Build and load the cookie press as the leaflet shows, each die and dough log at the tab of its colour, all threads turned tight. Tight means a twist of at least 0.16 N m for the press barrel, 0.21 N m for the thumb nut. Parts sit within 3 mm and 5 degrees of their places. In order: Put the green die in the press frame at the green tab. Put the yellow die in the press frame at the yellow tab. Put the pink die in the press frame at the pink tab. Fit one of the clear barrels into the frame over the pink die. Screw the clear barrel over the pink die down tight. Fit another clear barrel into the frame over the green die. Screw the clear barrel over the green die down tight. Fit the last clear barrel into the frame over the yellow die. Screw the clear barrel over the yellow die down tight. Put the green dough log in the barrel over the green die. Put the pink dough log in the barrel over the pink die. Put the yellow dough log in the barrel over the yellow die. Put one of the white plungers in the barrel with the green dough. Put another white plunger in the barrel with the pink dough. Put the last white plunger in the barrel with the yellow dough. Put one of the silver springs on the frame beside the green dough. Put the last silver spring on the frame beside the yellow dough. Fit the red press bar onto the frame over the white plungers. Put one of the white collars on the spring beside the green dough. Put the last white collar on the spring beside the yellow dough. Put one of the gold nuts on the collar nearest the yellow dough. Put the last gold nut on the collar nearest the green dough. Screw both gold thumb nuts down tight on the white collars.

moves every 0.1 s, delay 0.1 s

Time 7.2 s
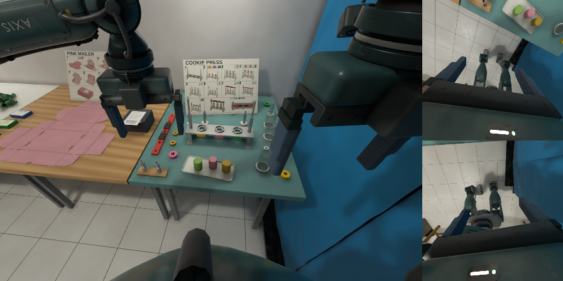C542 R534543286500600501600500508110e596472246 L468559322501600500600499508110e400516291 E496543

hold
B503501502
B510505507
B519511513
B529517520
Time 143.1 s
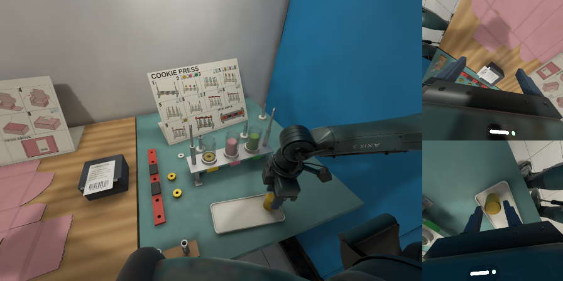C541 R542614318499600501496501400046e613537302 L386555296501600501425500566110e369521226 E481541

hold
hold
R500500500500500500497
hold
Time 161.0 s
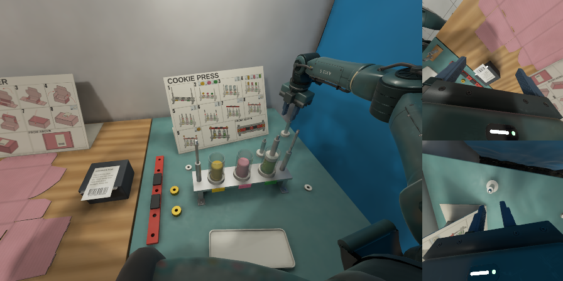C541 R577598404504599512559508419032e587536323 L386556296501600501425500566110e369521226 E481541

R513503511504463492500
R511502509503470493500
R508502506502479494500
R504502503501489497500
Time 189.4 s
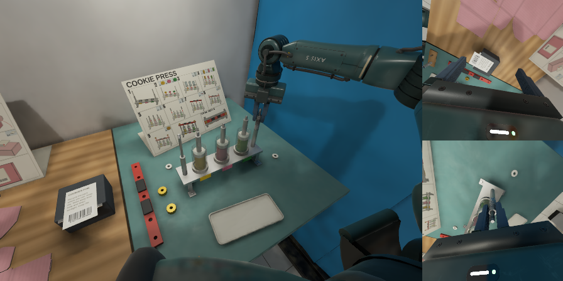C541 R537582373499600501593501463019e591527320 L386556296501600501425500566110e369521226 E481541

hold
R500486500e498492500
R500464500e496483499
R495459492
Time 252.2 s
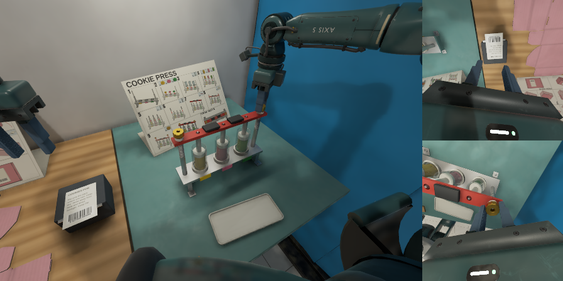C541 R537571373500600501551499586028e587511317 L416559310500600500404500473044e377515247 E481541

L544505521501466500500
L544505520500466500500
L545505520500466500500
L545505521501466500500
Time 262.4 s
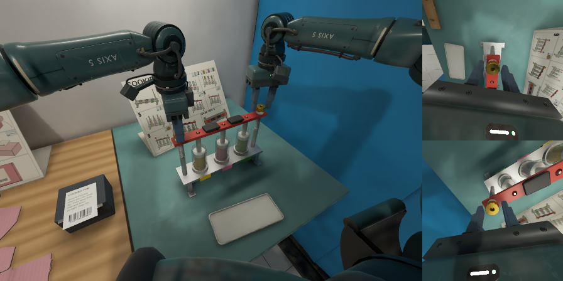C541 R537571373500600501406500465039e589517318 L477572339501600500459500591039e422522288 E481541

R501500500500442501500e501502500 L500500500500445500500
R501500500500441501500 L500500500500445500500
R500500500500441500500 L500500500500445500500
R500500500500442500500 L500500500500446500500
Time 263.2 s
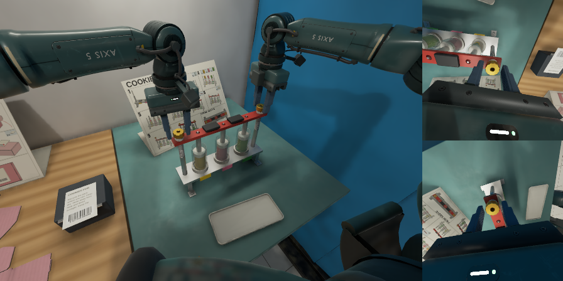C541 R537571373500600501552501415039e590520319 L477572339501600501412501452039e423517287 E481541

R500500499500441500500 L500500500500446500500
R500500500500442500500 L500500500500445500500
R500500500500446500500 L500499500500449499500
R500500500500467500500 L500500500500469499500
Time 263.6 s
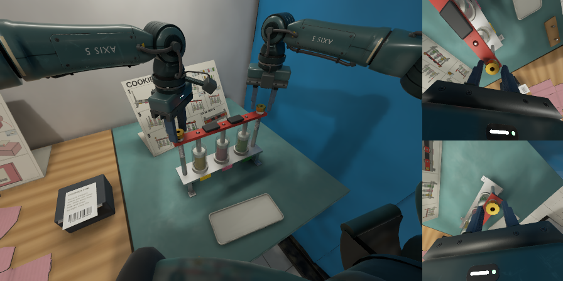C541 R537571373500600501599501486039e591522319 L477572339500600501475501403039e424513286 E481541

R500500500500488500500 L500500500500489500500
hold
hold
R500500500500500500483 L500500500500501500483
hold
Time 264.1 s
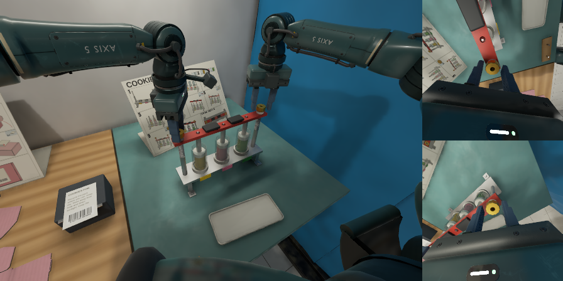C541 R537571373500600501600500506039e591523319 L477572339501600501493501400039e424512286 E481541

L500500500500500500500
hold
R499500500500505500500 L500500500500504500500
R499500500500525500500e499495499 L500500500500525500500
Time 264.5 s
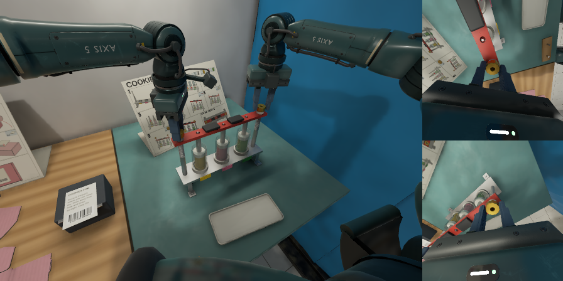C541 R537571373500600501600500506029e591523319 L477572339501600501493501400029e424512286 E481541

R499501500500546500490 L500500500500546500490
R499501500500556500500 L500500499500556500500
R500500500500558500500 L500500499500558501500
R500500500500558500500e500496499 L500500499499558501500
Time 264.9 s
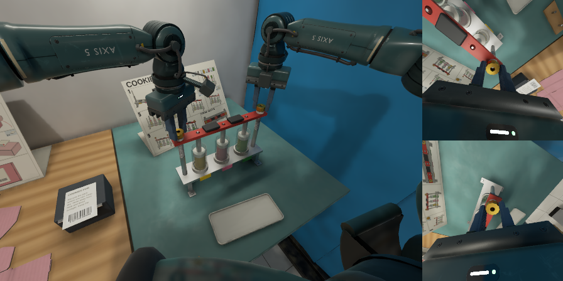C541 R537571373500600501586501450029e590521319 L477571339501600501439501421029e423515286 E481541

R500500500500558500500 L500500499499558500500
R500500500500559500500 L499500499500559500500
R500500500500559500500e499495499 L499500499500559500500
R500500500500559500500 L499500499499559501500
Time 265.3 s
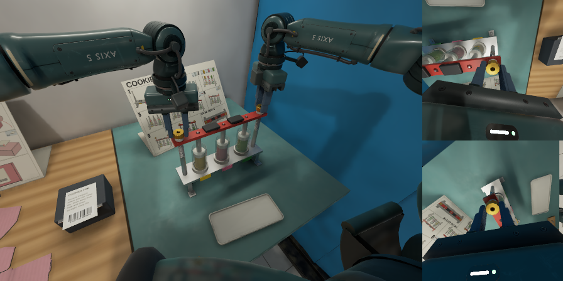C541 R537571373499600501516501401029e590520318 L477572339501600501400501496029e423518287 E481541

R500500499500558500500 L499500499499558501500
R500500499500559500500 L499500499500558500500
R500500499500559500500e499495499 L499500499500558500500
R500500499500559500500 L499500499500559501500
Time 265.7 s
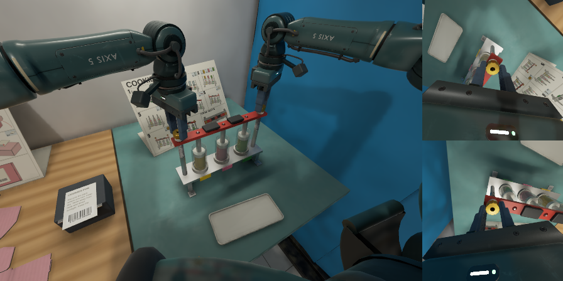C541 R537571373499600501434501425029e590519318 L477572339501600501433500575029e422521288 E481541

R500500499499559500500 L499501499500559501500
R499500499499558500500 L499501499500558500500
R499500499500558500500e498493499 L499501499499559500500
R499500499500558500500 L499501499500559501500
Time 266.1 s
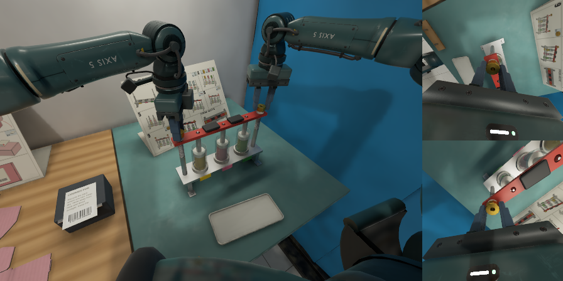C541 R537571373499600501400499503028e590517318 L477572339501600501515499599029e422524288 E481541

R499500499500558500500 L499501499500558501500
R499500499500558500500 L500500500499558501500
R499500500499559500500e497493499 L500501500499559500500
R499500500499559500500 L500500500500559500500
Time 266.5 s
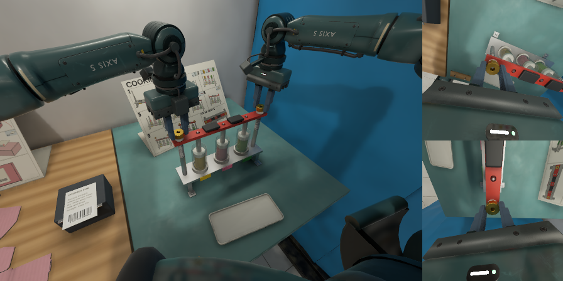C541 R537571373500600502439499579028e589515317 L477572339501600501586499551029e422525289 E481541

R499500500500559500500 L500500500500558500500
R499500500500559500500 L500500500500559500500
R499500500500554500500 L500500500500554500500
R499500500500534500500 L500500500500534500500
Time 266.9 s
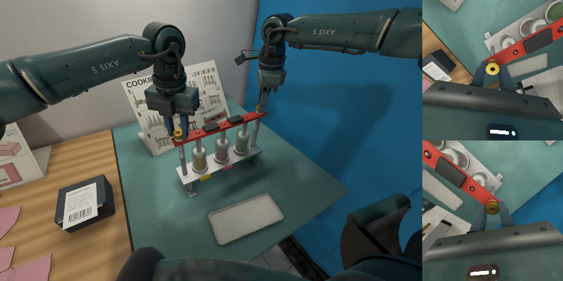C541 R537571373500600501523499597028e588512317 L477572339501600501594499466028e422527289 E481541

R499500500500512500500e498496499 L500500500500513501500
hold
L500500500500500500500
R499500500500499500511 L500500500500499500511
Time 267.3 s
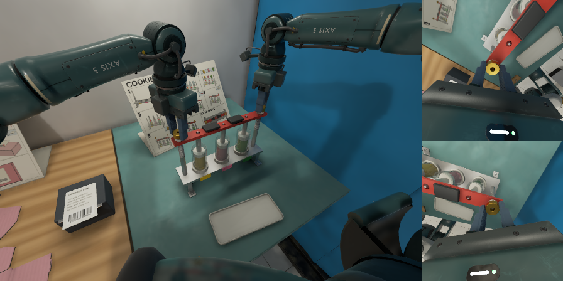C541 R537571373500600501551499586028e588511316 L477572339500600500579500439028e422528289 E481541

hold
L500500500500500500500
R500500500500500500500
R500500500500496500500 L500500500500496500500
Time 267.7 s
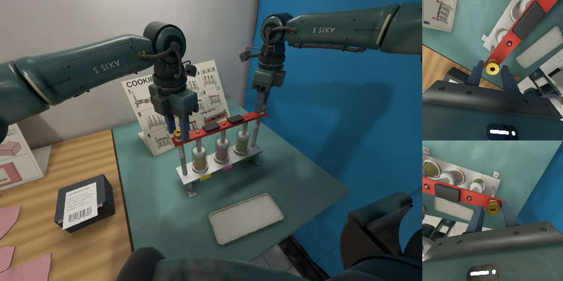C541 R537571373500600501551499586039e588511317 L477572339500600500579500439039e422528289 E481541

R500500500500477500500 L500500500500477500500
R501500500500457500500 L500500500500457500500e500495499
R501500500500448500500 L500500500500448500500
R500500500500447500500 L500500500501447500500
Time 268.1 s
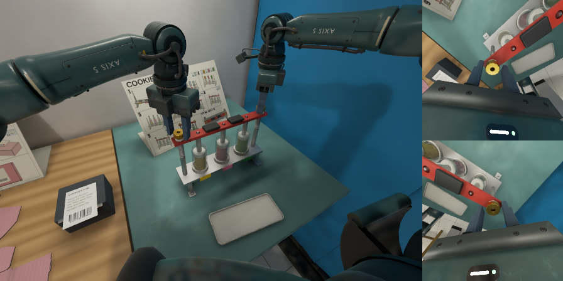C541 R537571373500600501519499598039e588512317 L477572339500600500595500469039e422527289 E481541

R500500500500446500500 L500501500501446499500
R500500500500446500500e502503500 L499500500500446499500
R500500500500446500500 L499500500500446500500
R500500500500446500500 L500500500500446500500
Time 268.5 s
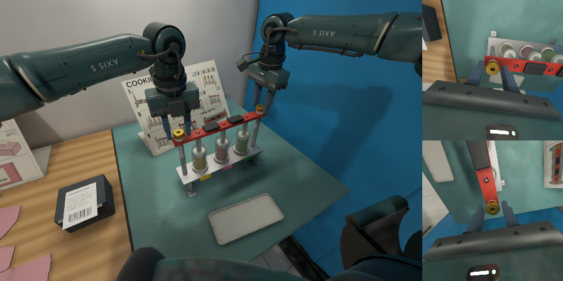C541 R537571373500600501442499582039e589514317 L477572339501600501588499547039e422525289 E481541

R500500500500446500500 L501500500500446500500
R500500500500447500500e501503500 L500500500500446500500
R500500500500446500500 L500500500500446499500
R500500500500446500500 L500500500501447499500
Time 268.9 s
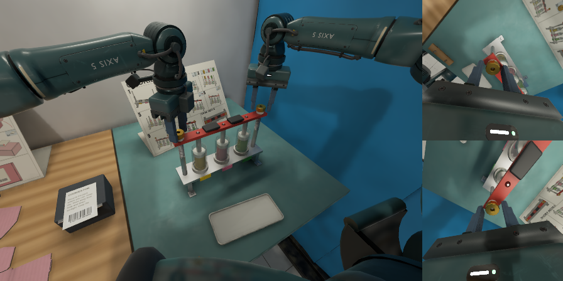C541 R537571373500600501401500514039e589516318 L477572339500600500526500597039e422524288 E481541

R500500500500446500500 L500500500500446500500e500492498
R500500500500446500500 L500500500500446500500
R500500500500446501500 L500500500500446500500
R500501500500446500500e501502500 L499500500500446500500
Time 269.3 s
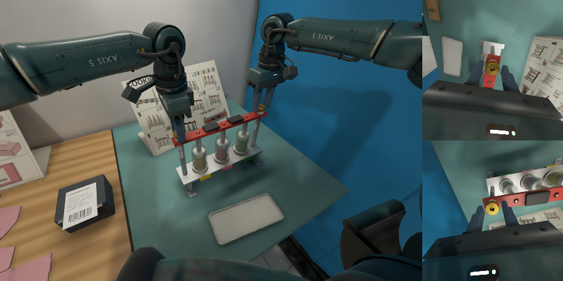C541 R537571373500600501422501437039e590518318 L477572339501600501448500585039e422521288 E481541

R500501500500447500500 L500499500500446500500
R500499500500446500500 L500500500500446500500
R501500500500446500500 L500500500500446500500
R500500500500446500500e500501500 L500500500500446500500
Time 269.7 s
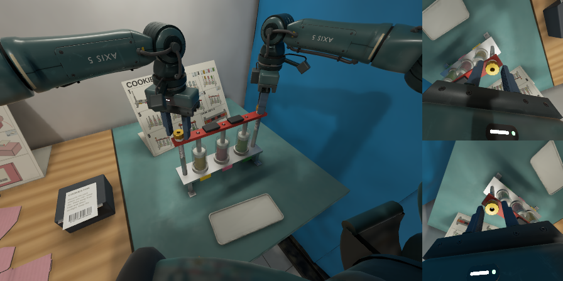C541 R537571373500600501492501400039e590520319 L477572339501600500402501520039e423519287 E481541

R500500500500446500500 L500500500501446500500
R499500500500446500500 L500500500501446500500
R500501500500447500500 L500500500500447500500
R500500500500446500500 L500500500500446500500
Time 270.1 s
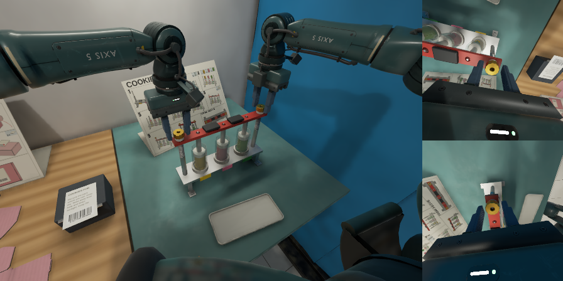C541 R537571373500600501567501426039e590521319 L477572339501600501418501442039e423516287 E481541

R500500500500446500500e500500500 L500500500500446499500e502490497
R500500500500450500500 L500500500500450499500
R500499500500468500500 L500500500500469500500
L500500500500489500500
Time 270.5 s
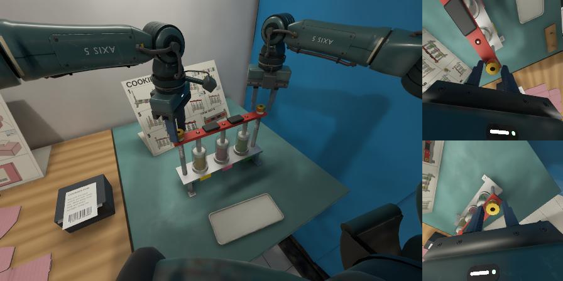C541 R537571373499600502600501496039e591522319 L477572339501600501484501401039e424513286 E481541

hold
hold
R500500500500500500483 L500500500500500500483
hold
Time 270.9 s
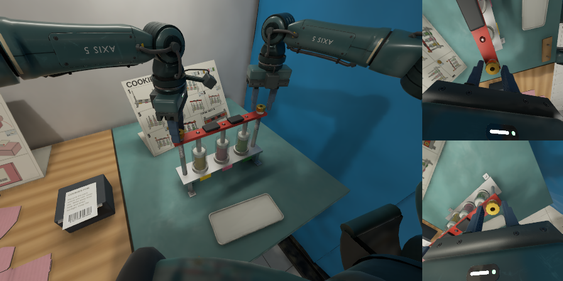C541 R537571373499600501600500506039e591522319 L477572339501600501493501400039e424512286 E481541

hold
hold
R499500500500504500500 L500500500500505500500
R499500500500525500500 L500500500500525501500
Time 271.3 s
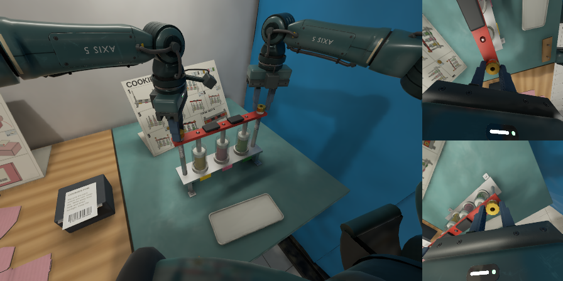C541 R537571373500600501600500506030e591522319 L477572339501600501494501400029e424512286 E481541

R499500500500547500490 L500500500500547501490
R499500500500556500500e500497499 L500500499500556500500
R500500500500558500500 L500500499499558500500
R500500500500558500500 L500500499499559500500
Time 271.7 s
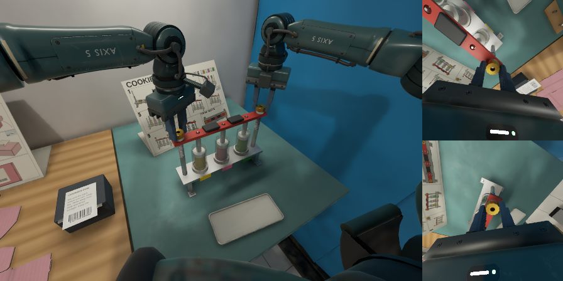C541 R537571373500600501587501450029e590522319 L477572339501600501440501420029e423515286 E481541

R500500500500558500500e499495499 L500500499499558500500
R500500500500559500500 L500500499500558500500
R500500500500559500500 L499500499500558501500
R500500500500559500500 L499500498500559501500
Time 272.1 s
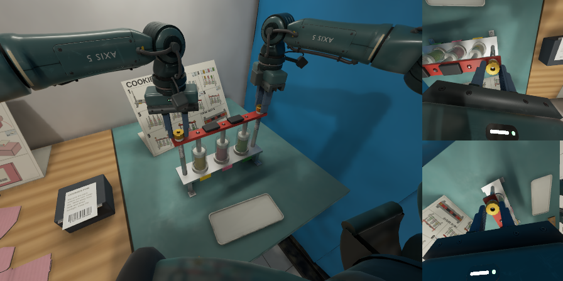C541 R537571373500600501517501401029e590520318 L477572339501600501400501496029e423518287 E481541

R500500499500558500500e499494499 L499500498499559501500
R500500499500558500500 L499500499499558501500
R500500499500559500500 L499500499499559501500
R500500499500559500500 L499500499500559500500
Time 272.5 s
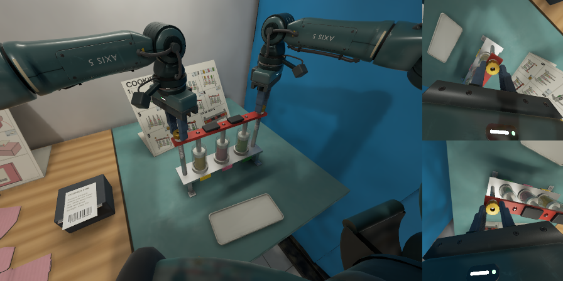C541 R537571373499600501434501425029e590518318 L478572339501600501433500575029e422521288 E481541

R499500499500559500500e498494499 L499500499500559500500
R499500499500559500500 L499500499500558501500
R499500499500558500500 L499500499500558501500
R499500499499558500500 L499500500500559501500
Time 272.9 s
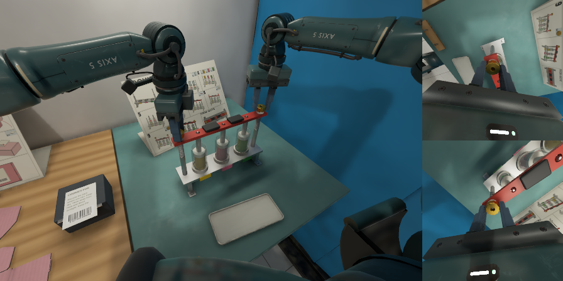C541 R537571373500600502400500503029e590516318 L477572339501600501515499599029e422524288 E481541

R499500499499558500500e498494499 L499500500499558500500
R499500499500558500500 L499500500499558500500
R499500499500558500500 L499500500500559500500
R499500499500559500500 L499500500500559501500
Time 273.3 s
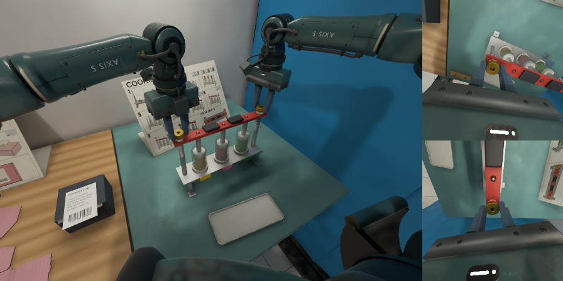C541 R537571373500600501439499579029e589515317 L477572339501600500586499551029e422526289 E481541

R499500500500559500500e497492498 L499500500500558501500
R499500500500558501500 L500500500500558500500
R499500500500554501500 L500500500500554500500
R499500500500534500500 L500500500500534500500
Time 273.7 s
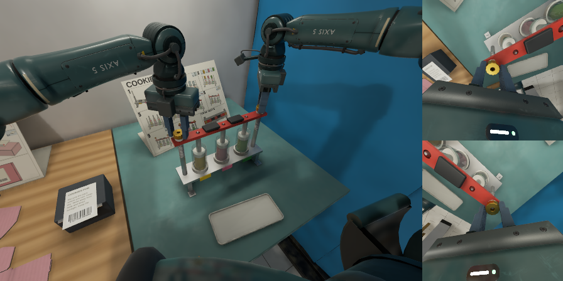C541 R537571373500600501522499597029e588512317 L477572339501600500594499466029e422527289 E481541

R499500500500512500500 L500500500500513500500
hold
hold
R499500500500500500510 L500500500500499500510
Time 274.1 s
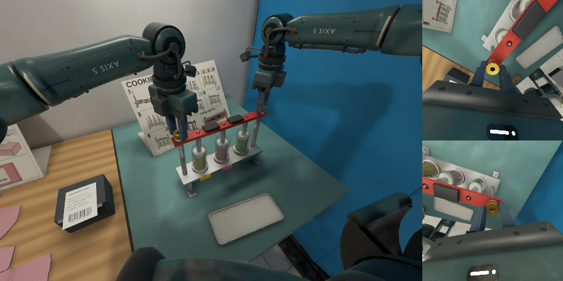C541 R537571373500600501551499586029e588511317 L477572339501600501579500439029e422528289 E481541

hold
hold
hold
R500500500500496500500 L500500500500496500500
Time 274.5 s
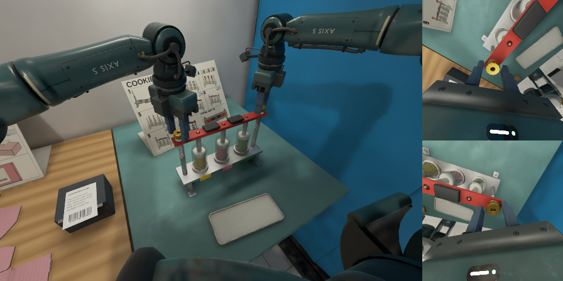C541 R537571373500600501551499586039e588511317 L477572339501600501579500439039e422528289 E481541

R500500500500476500500 L500500500500477500500
R500500500500455500500 L500500500500456500500
R501500500500446500500e502504501 L500500500500446500500
R500500500500444500500 L500500500500443500500
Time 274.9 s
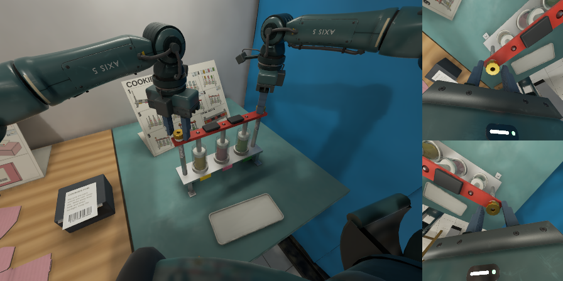C541 R537571373500600501519499598039e588513317 L477572339501600500595499469039e422527289 E481541

R499500500500444500500 L500500500500443500500e501492499
R500500500500444500500 L500500500500444500500
R501500500500444500500 L500500500501444500500
R501500500500445500500e501502500 L500500500501444500500
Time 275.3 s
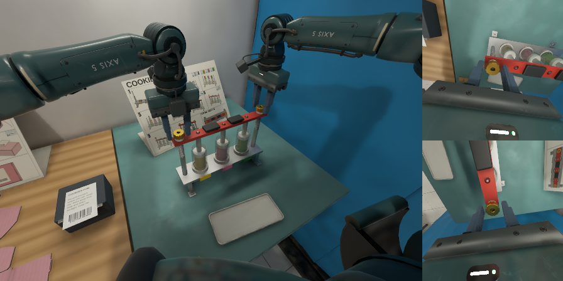C541 R537571373500600501438499579039e589515317 L477572339500600500585500552039e422525289 E481541

R500500500500444500500 L500500500500443499500
R499499500500444500500 L500500500500444499500
R500500500500444500500 L499500500500443500500
R500500500500444500500 L500500500500444500500
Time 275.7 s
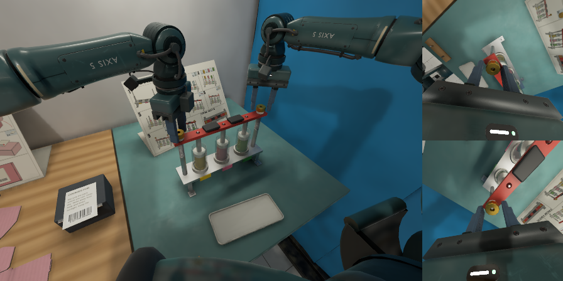C541 R537571373500600501400500506039e589516318 L477572339501600501517499599039e422523288 E481541

R500501500500444500500e501502500 L500500500500444500500
R500500500500444500500 L500500500500443500500
R500500500500444500500 L500500500501444500500
R500500500500444500500 L500500500501443500500
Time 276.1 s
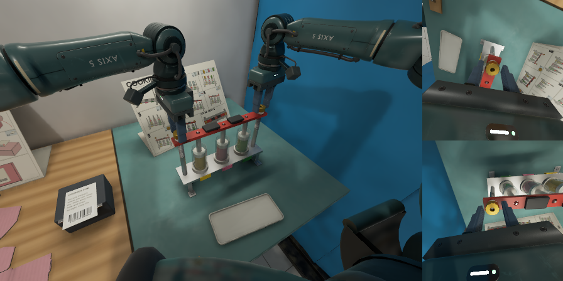C541 R537571373500600501429501429039e590518318 L477572339501600500437500578039e422521288 E481541

R500500500500444500500 L500500500500443500500
R500500500500444500500e501502500 L500500500500444499500
R500501500500444500500 L500500500500444499500
R500500500500444500500 L499500500500443500500
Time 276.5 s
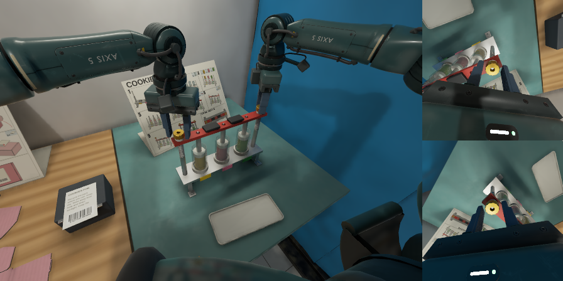C541 R537571373500600501506501400039e590520319 L477572339501600501400501504039e422519287 E481541

R500500500500444500500 L500500500500443500500
R500500500500448500500e500501500 L500500500500448500500
R500500500500467500500 L500500500500467500500e502493498
hold
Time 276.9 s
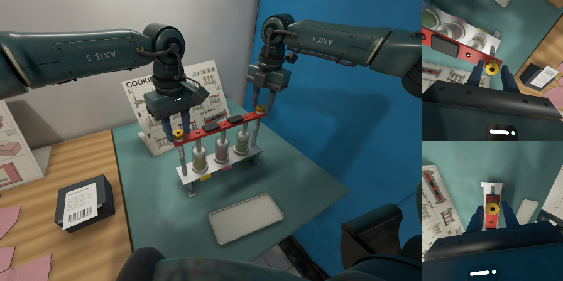C541 R537571373499600502577501437039e591522319 L477572339501600500430501429039e423516287 E481541

R500500500
L500500500
R500500500499500500483 L500500500500500500483
hold
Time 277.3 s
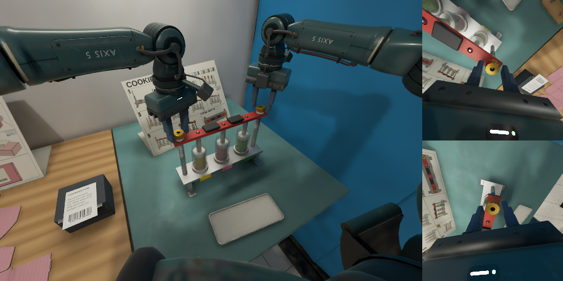C541 R537571373499600502583501445039e591521319 L477572339501600501438501422039e423515286 E481541

R500500500500500500500
hold
R500500500500504500500 L499500499500504500500
R500500500500523500500 L499500499500523500500
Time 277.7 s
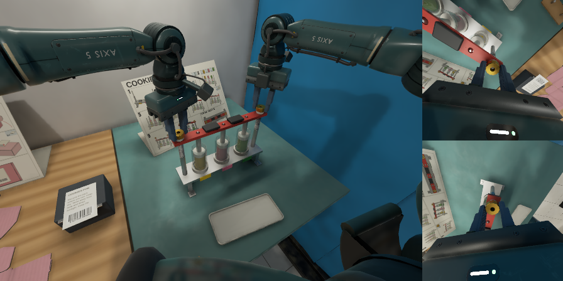C541 R537571373499600501583501444029e590521319 L477572339501600501437501422029e423515286 E481541

R500500500500543500490 L499500499500544501490
R500500500500552500500 L499500499500554501500
R500500500500555500500e499494499 L499500499499556501500
R500500500500555500500 L499500499499555501500
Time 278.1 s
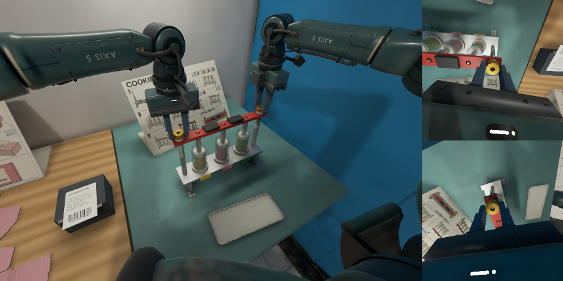C541 R537571373499600501534501406029e590521319 L477572339501600501403501475029e423517287 E481541

R500500500500555499500 L499500499499556501500
R500500500500555499500 L499500499500556500500
R500500499500554500500 L499500499500556500500
R500500499500555500500e500495498 L499500499500556501500
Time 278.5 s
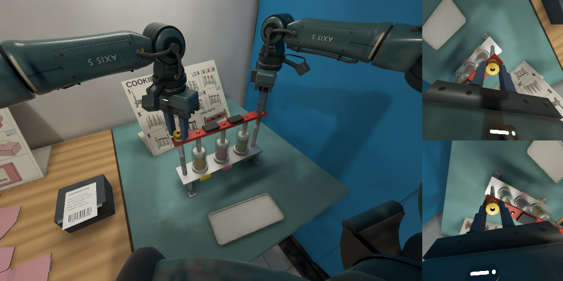C541 R537571373500600501453501412029e590519318 L477572339501600501416500555029e422520288 E481541

R500500499500555500500 L499500499500556501500
R500500499500555500500 L499500499500556501500
R500500499500554500500 L499500499500556501500
R499500499500554500500e498495500 L499500499500556501500
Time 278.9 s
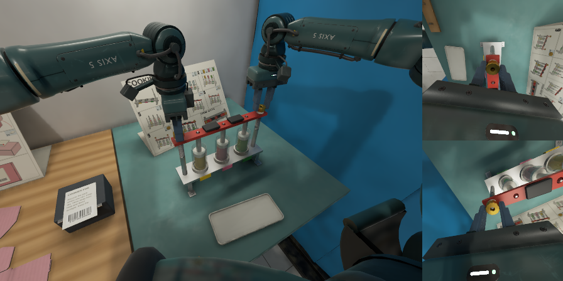C541 R537571373499600502403500474029e590517318 L477572339501600501484499599029e422523288 E481541

R499500499499554500500 L499500499499556500500
R499500499499555500500 L499500499499556500500
R499500499500555500500 L499500500500556501500
R499500499500555500500e498493499 L499500500500555501500
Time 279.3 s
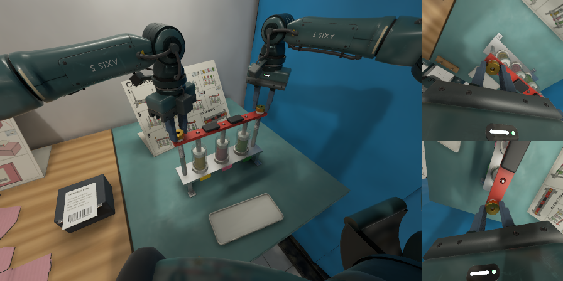C541 R537571373499600501416499553029e589516318 L477572339501600501563499578029e422525288 E481541

R499500499500551500500 L500500500500551501500
R500500500500533500500 L500500499500533500490
L500500499500512500490
L499500500499502500490
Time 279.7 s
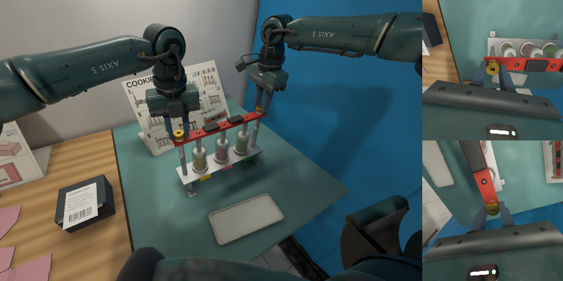C541 R537572373500600501460499591029e589514317 L477573339501600501596499529029e422526289 E481541

hold
hold
hold
R501500500500515500500 L499500500500514501500
R501500500500527500500 L499500500500527501500
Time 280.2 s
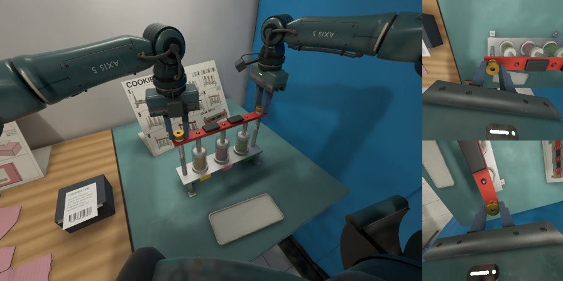C541 R537572373499600501460499591028e589514317 L477573339501600501596499528028e422526289 E481541

R500500500500520500500 L500500499500521500500
R500500500500508500500
hold
R500500500
